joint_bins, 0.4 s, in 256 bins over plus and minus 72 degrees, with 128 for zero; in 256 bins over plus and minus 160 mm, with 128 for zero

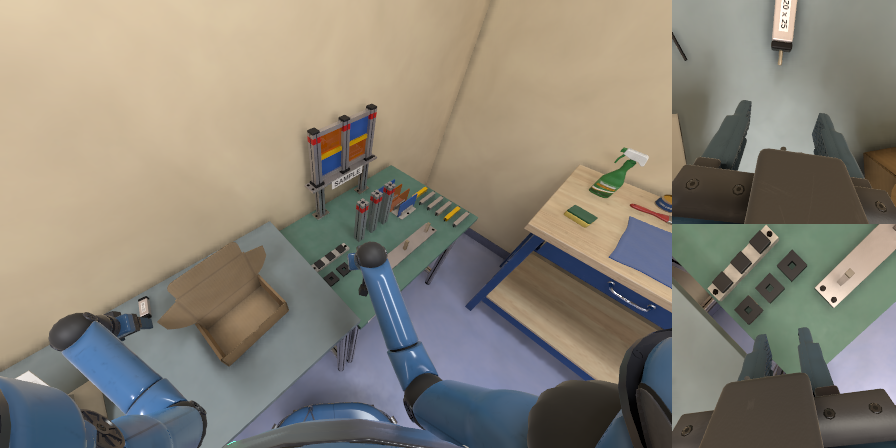R joints -15 7 104 -6 -84 11, 559 -106 135, 46 2 -89, 6 -100 0, 30. L joints 55 9 97 10 -88 -28, 387 581 99, 32 14 -94, 42 -91 1, 64. Torso joints 796. Base. Camera 108 -3 869, 65 -3 -76, -5 -100 0

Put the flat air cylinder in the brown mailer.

128 128 128 128 128 128 80 122 150 100 124 136 138 175 128 128 128 128
